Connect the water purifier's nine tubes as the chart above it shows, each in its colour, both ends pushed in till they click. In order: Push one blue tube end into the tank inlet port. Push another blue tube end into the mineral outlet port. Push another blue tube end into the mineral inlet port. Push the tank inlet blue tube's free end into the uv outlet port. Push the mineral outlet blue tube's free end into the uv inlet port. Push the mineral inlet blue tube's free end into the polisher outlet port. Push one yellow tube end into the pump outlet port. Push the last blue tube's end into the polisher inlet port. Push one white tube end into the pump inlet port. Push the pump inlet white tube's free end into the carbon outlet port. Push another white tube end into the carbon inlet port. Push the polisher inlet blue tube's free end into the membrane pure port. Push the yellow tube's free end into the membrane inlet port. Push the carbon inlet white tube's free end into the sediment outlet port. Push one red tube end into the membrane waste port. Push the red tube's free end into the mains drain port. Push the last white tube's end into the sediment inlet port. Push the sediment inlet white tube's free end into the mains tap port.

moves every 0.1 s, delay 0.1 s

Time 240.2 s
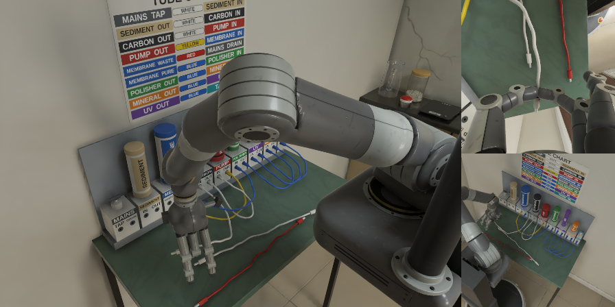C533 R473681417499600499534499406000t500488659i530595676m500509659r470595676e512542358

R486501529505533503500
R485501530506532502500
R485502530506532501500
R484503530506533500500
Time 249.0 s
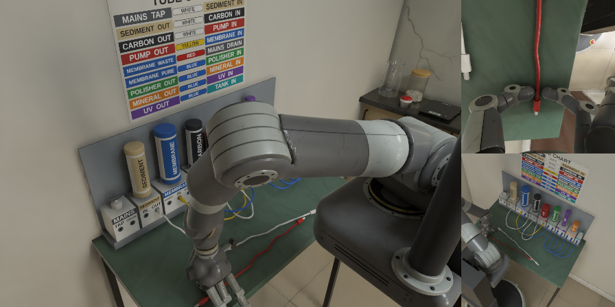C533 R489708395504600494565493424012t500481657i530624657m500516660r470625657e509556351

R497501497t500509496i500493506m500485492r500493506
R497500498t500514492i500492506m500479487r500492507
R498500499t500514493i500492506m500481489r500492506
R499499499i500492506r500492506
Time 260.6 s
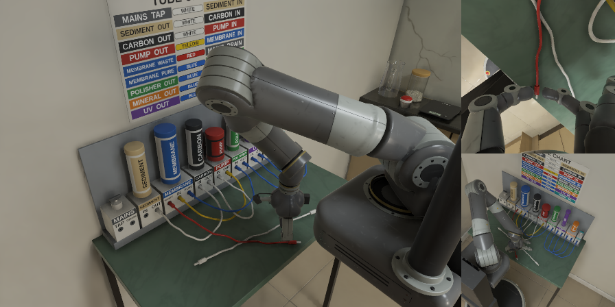C533 R545696444500600504502496600013t500480658i530625657m500517660r470623658e503550394

R503530500e490535499
R501519500e495523501
R501511500
R501506500
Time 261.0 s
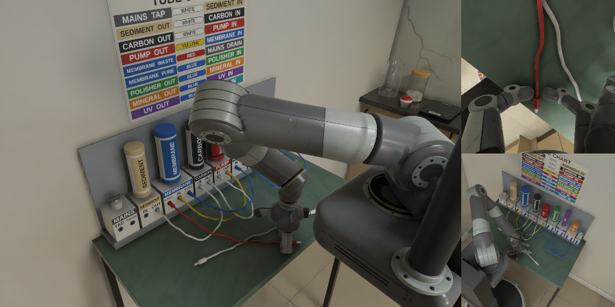C533 R546708444500600507502493600013t500480658i530625657m500517660r470623658e498566394

R502502500t500503499i500499501m500497498r500500499
R504501500t500505498i500496503m500492496r500498502
R505501500t500510495i500493506m500485492r500495504
R504500500t500514493i500493506m500480488r500495504
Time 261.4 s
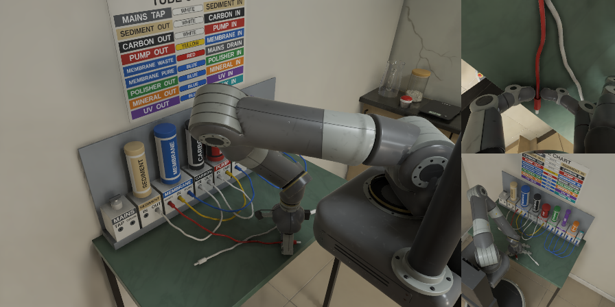C533 R547709444500600507502493600006t500483656i530622659m500512657r470620661e498567394

R503500500t500513493i500492506m500482489r500493505
Rt500513493i500492506m500482490r500495504
R501499500t500513493i500492506m500481489r500496503
R501499500t500514492i500492505m500480488r500497502
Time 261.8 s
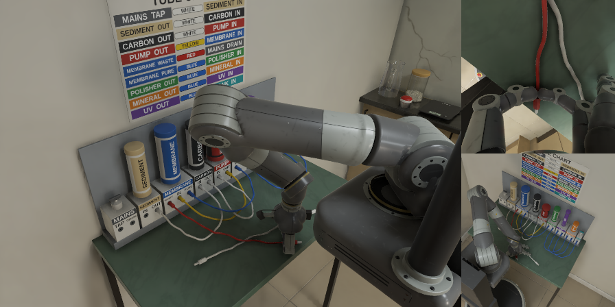C533 R548708444500600507502493600000t500487656i530613666m500509657r470611668e498567394

R500496500t500515491i500492505m500479487
R500490500r500498501
R498479500t500516491i500494503r500498501e505480494
R495471500i500495503m500478486r500497502e507469488
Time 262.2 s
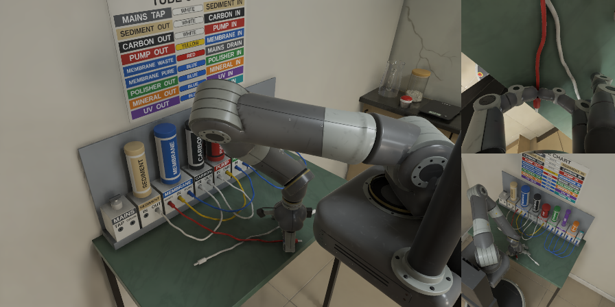C533 R548705444500600507502493600000t500487657i530605672m500509658r470608670e498565394

R493472500t500516490i500495502r500496503
R493477500i500496502m500477485r500496502
R496487501t500516489r500499500
Ri500496502m500476484r500502499
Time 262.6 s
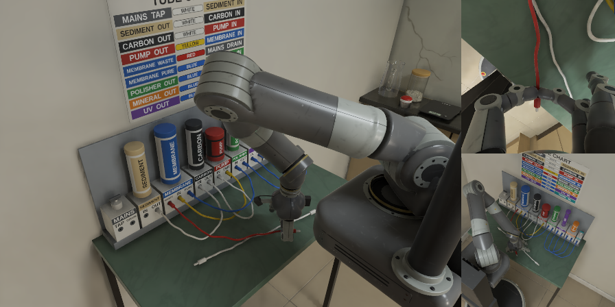C533 R546693444500600507502493600000t500488658i530598675m500509659r470603673e503550391

Ri500497501r500498501
Rt500517489r500497501
R500500500i500498500r500501499
R497492501499495500500
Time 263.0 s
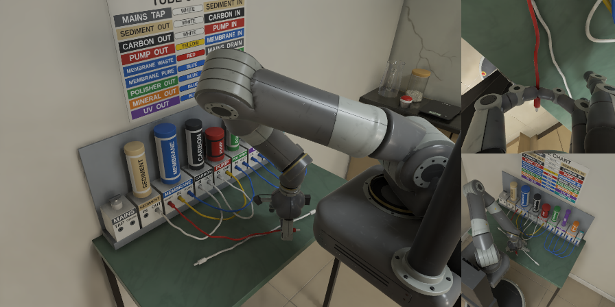C533 R546693444500600507502493600000t500488659i530595676m500509659r470599676e503550391

R492481503498487500500t500517488e507483492
R488471505497478499500m500475483e510478486
R486464507497471499500e513474483
R486462508498468499500e514475481
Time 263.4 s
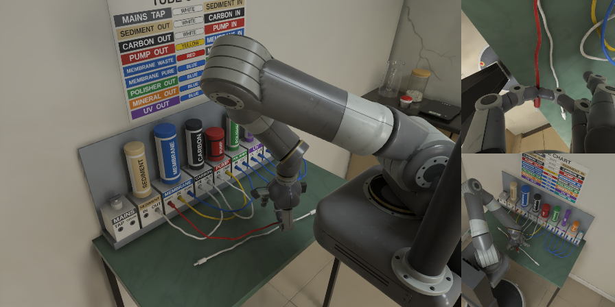C533 R542684446499600504477496597000t500488659i530594676m500509659r470602674e505544387

R486463507498467499500e514479481
R484464505498467499500e514481479
R480466503499468499500e514483478
R473468499499467499500e514485474
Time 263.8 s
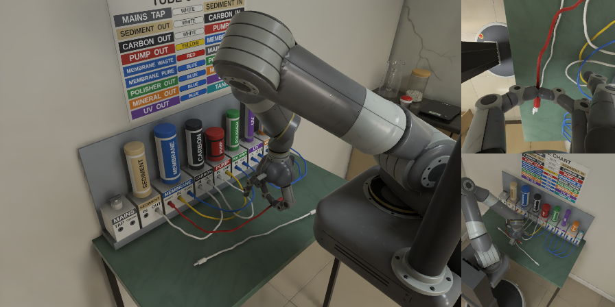C533 R535667448499600501433499575000t500488659i530594676m500509660r470602674e512533379

R465470494499467499500
R456472488500467499500
R448474484500467499500
R444477481500467500500
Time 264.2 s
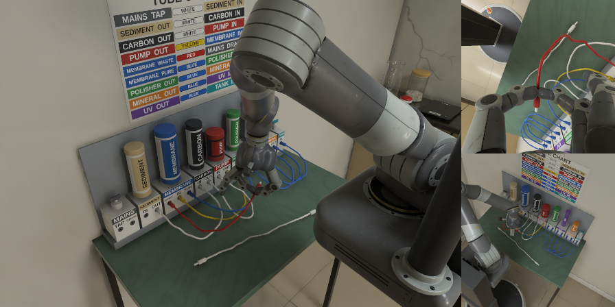C533 R515653444500600500404500527000t500488659i530594676m500509660r470603674e521526364

R441480481500467500500e510498480
R441489483500468500500e501505488
R440500484499468500500e492511496
R439510486499469500500
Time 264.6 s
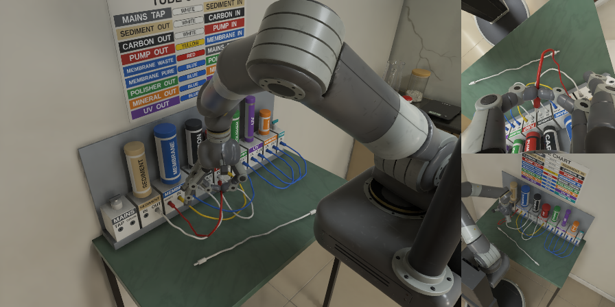C533 R493647437501600501401501483000t500488659i530594676m500509660r470603674e523526358

R439518489499471501500
R441524491500474501500
R443529493502477500500
R447535497504481499500
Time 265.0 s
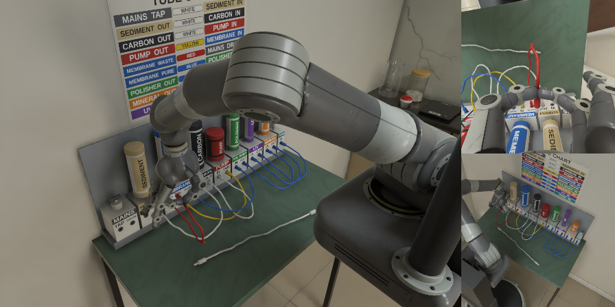C533 R466656432502600501418502443000t500488659i530594676m500509660r470603674e515536360

R451541501506487498500
R455546505508493498500
R458549509509496498500
R466544510507497499500t500518488
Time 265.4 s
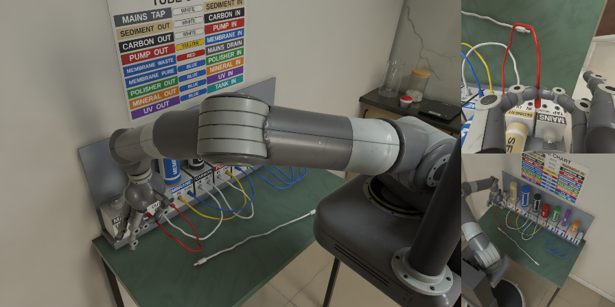C533 R442677433507599513430515430000t500488659i530594676m500509660r470603674e502564364

R477535511504499500500
R487523510502500501500
R493515508
R496508505t500518487
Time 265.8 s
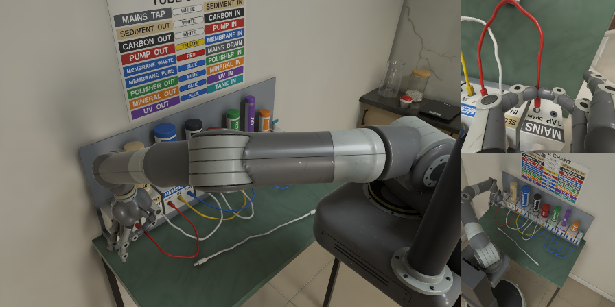C533 R435687437508598518432518429000t500488659i530594676m500509660r470603674e499575369

hold
hold
hold
hold
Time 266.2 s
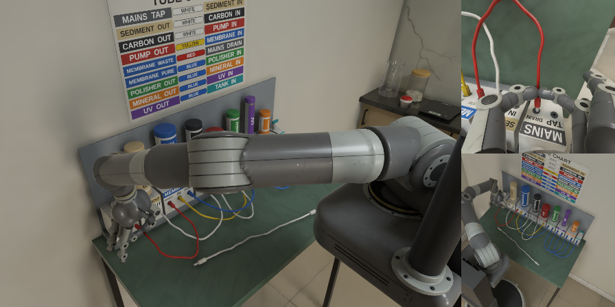C533 R435689438507598518431518429000t500488659i530594676m500509660r470603674e498577370

hold
R499503504
R498506507
R498506507
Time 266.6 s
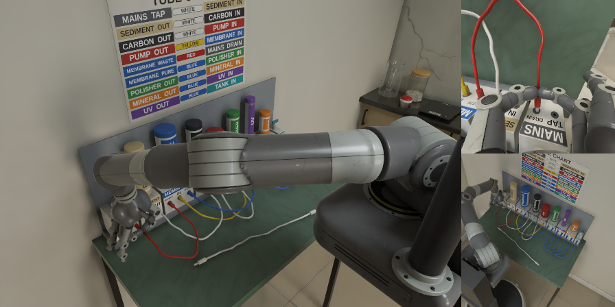C533 R434690439507598518431518430000t500488659i530594676m500509660r470603674e498577371

R498503504
R498501502
R498501502
R498501502
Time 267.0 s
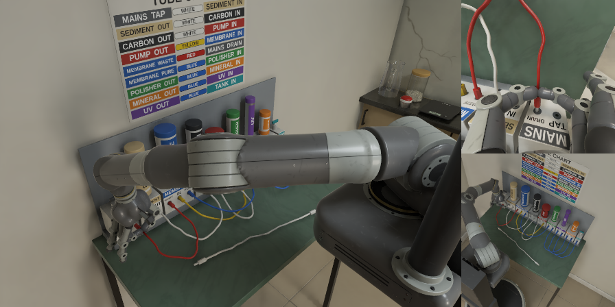C533 R433691441507598518431518429000t500488659i530594676m500509660r470603674e498579374

R497499502
R496498502
R495497502
hold
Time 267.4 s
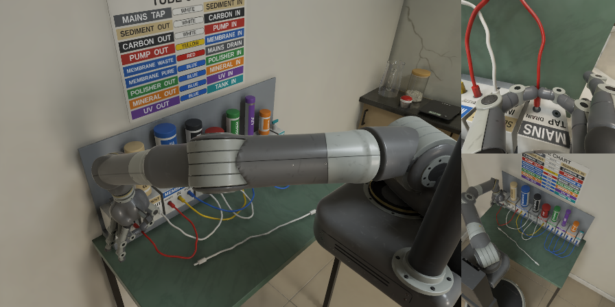C533 R432691441507598517431518429000t500488660i530594676m500509660r470603674e497580375

hold
hold
R497499503501498502500
R495498505502496503500
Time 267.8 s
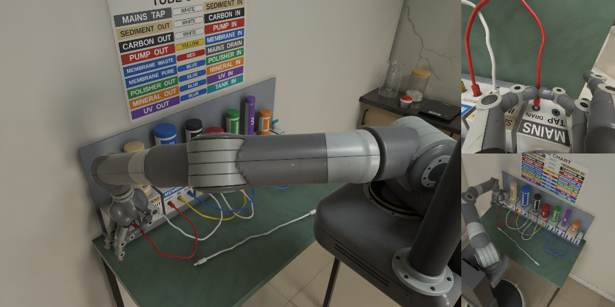C533 R432691441507598518432518429000t500488659i530594676m500509660r470603674e497580375

R495498506503496503500
R494498508503497503500
R494498509501498502500
R493498509
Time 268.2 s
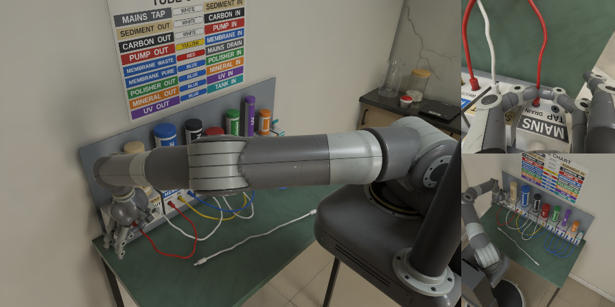C533 R430690443502598521435517426000t500488659i530594676m500509660r470603674e498580373

hold
hold
R497500504
R499500501
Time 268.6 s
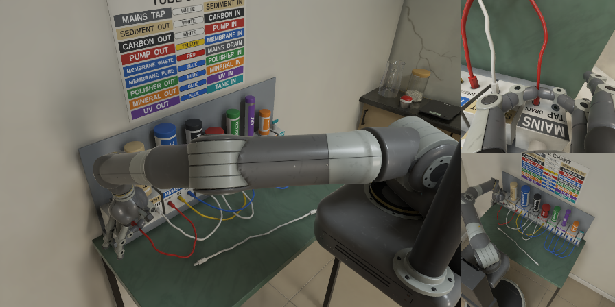C533 R430690443502598521435517426000t500488659i530594676m500509660r470603674e498580374

R501500499
R501500498
R501500498
hold
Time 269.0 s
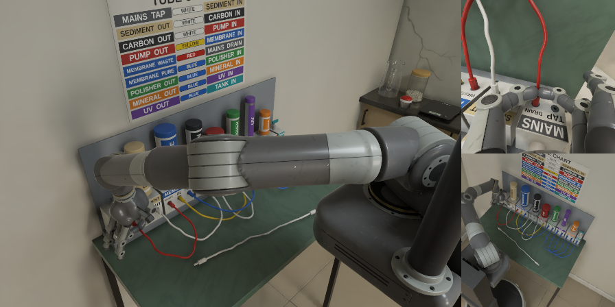C533 R430690442502598521435517426000t500488659i530594676m500509660r470603674e498579372

Rt500515489i500499501m500479486
Rt500511492i500496502m500484490r500503498
Rt500509494i500497502m500487493
Ri500499500r500504497
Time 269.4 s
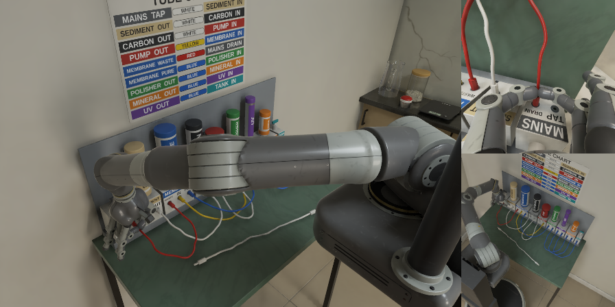C533 R430690442502598521435517426000t500488660i530592677m500509660r470602674e498579372

Ri500502499r500505497
Rr500506496
hold
hold
